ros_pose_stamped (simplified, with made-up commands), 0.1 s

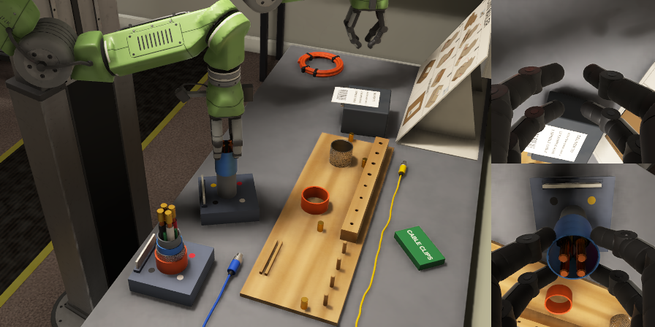R 324 -15 955, 0 0 -100, -65 76 0, 28, tips 19 -21 147, 18 22 147, -18 22 147, -18 -22 146. L 354 575 957, 0 -1 -100, 82 58 0, 15, tips 18 16 147, 18 -15 147, -18 -15 147, -18 15 147. Base. Camera 872 -772 1626, -44 66 -61, 83 55 0
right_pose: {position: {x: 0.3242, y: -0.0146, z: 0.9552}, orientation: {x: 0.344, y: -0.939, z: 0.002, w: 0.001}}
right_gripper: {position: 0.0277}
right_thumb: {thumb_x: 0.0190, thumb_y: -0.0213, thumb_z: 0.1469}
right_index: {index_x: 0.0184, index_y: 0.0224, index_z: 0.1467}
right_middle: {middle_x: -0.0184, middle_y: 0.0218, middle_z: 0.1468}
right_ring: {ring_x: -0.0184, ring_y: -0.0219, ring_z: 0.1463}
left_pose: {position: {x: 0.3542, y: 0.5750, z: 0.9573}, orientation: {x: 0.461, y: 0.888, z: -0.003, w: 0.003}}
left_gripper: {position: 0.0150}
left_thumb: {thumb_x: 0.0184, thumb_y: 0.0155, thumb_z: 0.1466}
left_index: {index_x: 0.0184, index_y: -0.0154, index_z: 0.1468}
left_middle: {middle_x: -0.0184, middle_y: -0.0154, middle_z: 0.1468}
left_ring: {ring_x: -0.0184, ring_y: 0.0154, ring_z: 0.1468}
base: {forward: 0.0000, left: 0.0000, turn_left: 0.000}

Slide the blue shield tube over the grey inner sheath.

right_pose: {position: {x: 0.3241, y: -0.0156, z: 0.9357}, orientation: {x: 0.343, y: -0.939, z: 0.002, w: 0.001}}
right_gripper: {position: 0.0132}
right_thumb: {thumb_x: 0.0188, thumb_y: -0.0161, thumb_z: 0.1455}
right_index: {index_x: 0.0184, index_y: 0.0153, index_z: 0.1452}
right_middle: {middle_x: -0.0184, middle_y: 0.0135, middle_z: 0.1449}
right_ring: {ring_x: -0.0184, ring_y: -0.0165, ring_z: 0.1449}
left_pose: {position: {x: 0.3541, y: 0.5748, z: 0.9575}, orientation: {x: 0.461, y: 0.888, z: -0.003, w: 0.003}}
left_gripper: {position: 0.0152}
left_thumb: {thumb_x: 0.0184, thumb_y: 0.0162, thumb_z: 0.1459}
left_index: {index_x: 0.0184, index_y: -0.0157, index_z: 0.1469}
left_middle: {middle_x: -0.0184, middle_y: -0.0157, middle_z: 0.1469}
left_ring: {ring_x: -0.0184, ring_y: 0.0157, ring_z: 0.1469}
base: {forward: 0.0001, left: 0.0001, turn_left: 0.000}
